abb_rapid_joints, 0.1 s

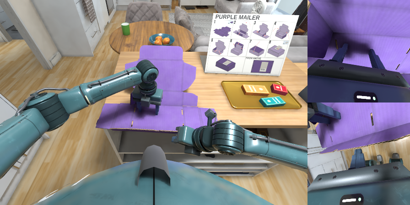R joints 34 51 -68 136 33 -64 88, 341 -78 897, 38 45 -81, -5 -86 -50, 0. L joints 63 12 -74 76 62 -92 47, 493 24 875, 1 0 -100, -22 -98 0, 65. Torso joints 441. Base. Head 0 49. Camera 106 0 1366, 66 0 -75, 0 -100 0
T_ROB_R: MoveAbsJ [33.9,50.8,-67.8,135.7,33.3,-63.9,87.5], vmax, fine, tool0;
T_ROB_R: g_MoveTo 0.0;
T_ROB_L: MoveAbsJ [62.9,11.8,-74.3,75.8,61.8,-92.1,47.1], vmax, fine, tool0;
T_ROB_L: g_MoveTo 64.9;
Set_torso [440.5];
Set_base [0.0,0.0,0.0];
Set_head [0.1,48.6];

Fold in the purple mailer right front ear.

T_ROB_R: MoveAbsJ [33.0,61.5,-65.5,134.0,49.4,-52.1,80.6], vmax, fine, tool0;
T_ROB_R: g_MoveTo 0.5;
T_ROB_L: MoveAbsJ [62.4,11.5,-75.2,74.9,61.4,-91.9,46.5], vmax, fine, tool0;
T_ROB_L: g_MoveTo 65.2;
Set_base [0.1,0.0,0.0];
Set_head [0.2,48.6];
